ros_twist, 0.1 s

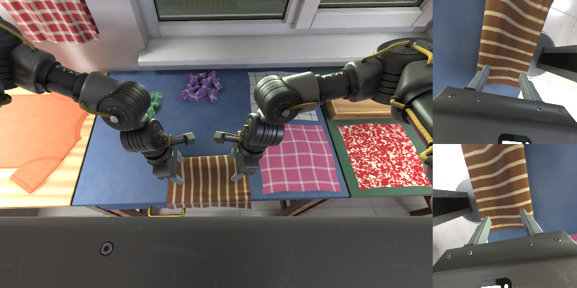R 362 -55 858, -5 25 -97, 100 7 -3, 63. L 351 111 858, -2 -25 -97, -100 -6 4, 63. Base. Head 0 62. Camera 114 0 1473, 47 0 -88, 0 -100 0

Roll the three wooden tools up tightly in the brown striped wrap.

right_twist: {linear: {x: 0.102, y: 0.015, z: -0.026}, angular: {x: -0.09, y: -0.08, z: 0.01}}
right_gripper: {position: 0.066}
left_twist: {linear: {x: 0.101, y: -0.003, z: -0.026}, angular: {x: 0.15, y: -0.08, z: 0.00}}
left_gripper: {position: 0.066}
cmd_vel: {linear: {x: 0.000, y: 0.000}, angular: {z: 0.00}}
head: {pan: 0.00, tilt: 0.00}
